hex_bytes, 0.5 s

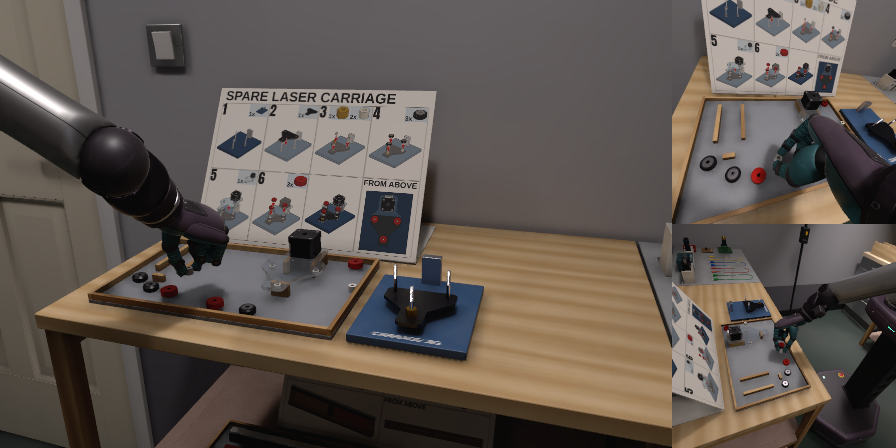R -218 332 780, -22 93 29, 78 0 62, 1, tips 15 34 124, 16 57 125, 7 43 68, -10 41 61, -21 40 55. Camera 388, -1 33 94, 100 2 0

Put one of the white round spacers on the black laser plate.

64EA694B76F577CB33FF4800800800800800800800800800800800800800800800
